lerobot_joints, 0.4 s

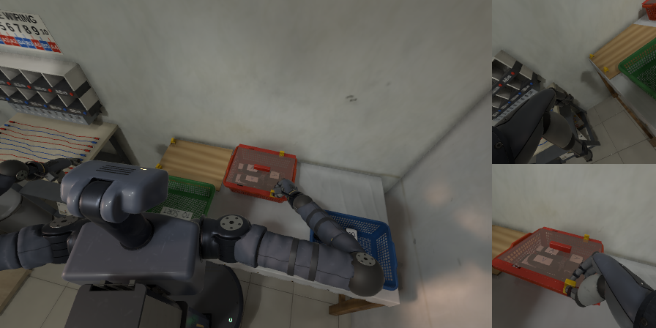R joints 62 115 -94 129 70 -10 51, 364 -400 880, 20 46 -87, 96 -27 8, 1, tips 16 36 124, 16 59 125, 7 45 63, -10 43 56, -22 42 51. L joints 52 119 -54 132 99 -43 9, 360 411 992, 0 0 -100, -98 20 0, 96, tips 15 12 123, 21 -106 124, 4 -106 125, -13 -107 122, -28 -104 102. Torso joints 640. Base. Camera -150 -250 1780, 60 -2 -80, -1 -100 2
{"right_j1.pos": 61.5, "right_j2.pos": 114.7, "right_j3.pos": -94.3, "right_j4.pos": 129.5, "right_j5.pos": 69.9, "right_j6.pos": -9.8, "right_j7.pos": 50.6, "right_grip.pos": 1, "right_thumb_x.pos": 16.5, "right_thumb_y.pos": 35.7, "right_thumb_z.pos": 123.6, "right_index_x.pos": 16.1, "right_index_y.pos": 58.9, "right_index_z.pos": 125.4, "right_middle_x.pos": 6.8, "right_middle_y.pos": 44.9, "right_middle_z.pos": 62.6, "right_ring_x.pos": -9.9, "right_ring_y.pos": 42.7, "right_ring_z.pos": 56.1, "right_little_x.pos": -21.8, "right_little_y.pos": 41.8, "right_little_z.pos": 51.0, "left_j1.pos": 52.1, "left_j2.pos": 118.7, "left_j3.pos": -54.2, "left_j4.pos": 132.1, "left_j5.pos": 98.8, "left_j6.pos": -42.9, "left_j7.pos": 8.6, "left_grip.pos": 100, "left_thumb_x.pos": 15.1, "left_thumb_y.pos": 12.0, "left_thumb_z.pos": 123.1, "left_index_x.pos": 21.1, "left_index_y.pos": -105.7, "left_index_z.pos": 124.2, "left_middle_x.pos": 4.0, "left_middle_y.pos": -106.2, "left_middle_z.pos": 125.3, "left_ring_x.pos": -12.5, "left_ring_y.pos": -106.9, "left_ring_z.pos": 121.5, "left_little_x.pos": -28.1, "left_little_y.pos": -104.4, "left_little_z.pos": 102.2, "t1.pos": 639.6, "forward.pos": 0.0, "left.pos": 0.0, "turn_left.pos": 0.0}

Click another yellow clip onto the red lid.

{"right_j1.pos": 61.3, "right_j2.pos": 114.4, "right_j3.pos": -94.2, "right_j4.pos": 129.2, "right_j5.pos": 69.6, "right_j6.pos": -9.7, "right_j7.pos": 50.9, "right_grip.pos": 0, "right_thumb_x.pos": 16.9, "right_thumb_y.pos": 48.3, "right_thumb_z.pos": 119.3, "right_index_x.pos": 18.1, "right_index_y.pos": 44.5, "right_index_z.pos": 119.5, "right_middle_x.pos": 6.0, "right_middle_y.pos": 45.0, "right_middle_z.pos": 62.7, "right_ring_x.pos": -10.0, "right_ring_y.pos": 42.8, "right_ring_z.pos": 55.8, "right_little_x.pos": -21.1, "right_little_y.pos": 41.0, "right_little_z.pos": 51.8, "left_j1.pos": 51.9, "left_j2.pos": 118.4, "left_j3.pos": -53.9, "left_j4.pos": 132.0, "left_j5.pos": 98.5, "left_j6.pos": -43.1, "left_j7.pos": 9.0, "left_grip.pos": 100, "left_thumb_x.pos": 15.0, "left_thumb_y.pos": 12.0, "left_thumb_z.pos": 123.1, "left_index_x.pos": 21.1, "left_index_y.pos": -105.6, "left_index_z.pos": 124.2, "left_middle_x.pos": 4.0, "left_middle_y.pos": -106.2, "left_middle_z.pos": 125.3, "left_ring_x.pos": -12.6, "left_ring_y.pos": -106.9, "left_ring_z.pos": 121.5, "left_little_x.pos": -28.2, "left_little_y.pos": -104.4, "left_little_z.pos": 102.2, "t1.pos": 639.5, "forward.pos": 0.2, "left.pos": -0.1, "turn_left.pos": 0.0}
